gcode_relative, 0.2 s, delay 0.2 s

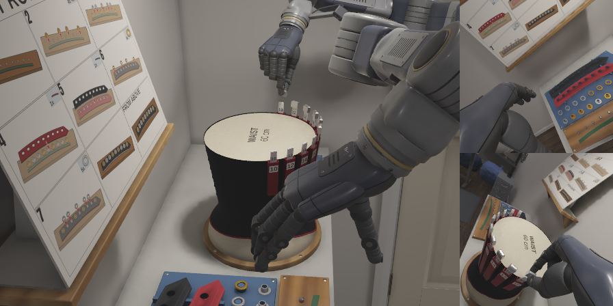R 504 -261 301, 6 20 -98, 40 89 21, 0, tips 15 37 124, 17 54 126, 7 45 63, -10 43 56, -22 42 51. L 430 392 363, 0 0 -100, -100 0 0, 96, tips 15 12 123, 21 -106 124, 4 -106 125, -13 -107 122, -28 -104 102. Base. Camera 445 861 728, 14 -87 -46, -99 -14 -5

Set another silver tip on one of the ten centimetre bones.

T1 G91 G1 X1.4 Y0.1 Z-5.8 A0.0 B0.3 C1.3 S0.0
T2 G91 G1 X0.3 Y-0.1 Z-0.1
